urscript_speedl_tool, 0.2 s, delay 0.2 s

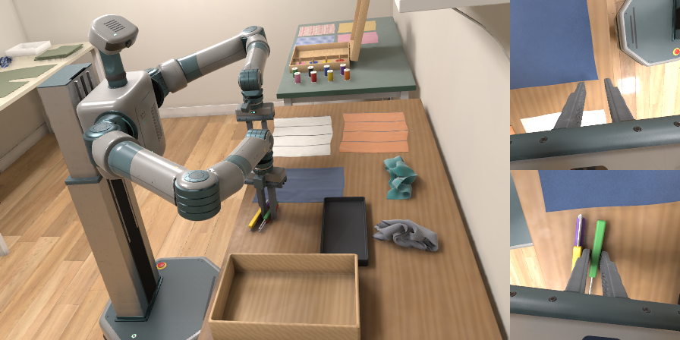R -70 881 1239, 0 100 0, 92 0 -40, 21. L -85 796 1533, 0 100 0, -99 0 16, 35. Base. Camera 895, -7 50 86, 99 13 0

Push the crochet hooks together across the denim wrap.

speedl(in_tool([-0.003, 0.002, -0.048, 0.00, 0.00, 0.00]), a=5) # right
rq_move(214) # right
speedl(in_tool([0.000, 0.000, 0.000, 0.00, 0.00, 0.00]), a=5) # left
rq_move(185) # left
set_base([0.000, 0.000, 0.00])
